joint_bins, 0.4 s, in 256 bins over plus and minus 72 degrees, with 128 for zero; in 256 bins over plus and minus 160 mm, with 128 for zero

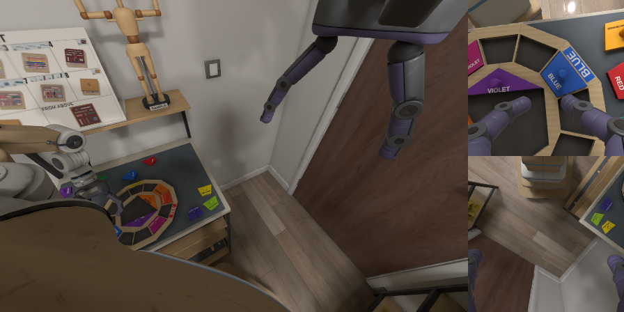R joints 150 -17 -137 55 76 99 -149, 283 24 530, 0 0 -100, 0 100 0, 126, tips 0 -74 146, 0 74 147. L joints 75 96 -116 82 -69 27 36, 76 557 81, -22 -41 -89, -81 58 -6, 31, tips 0 24 146, 0 -24 147. Torso joints 600. Base. Camera 85 43 650, 61 33 -72, 48 -88 0

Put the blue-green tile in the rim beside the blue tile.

128 128 128 128 128 128 128 255 128 128 128 128 128 128 118 131 132 115 127 112 73 62 128 128 128 128 128 128 128 128 128 128
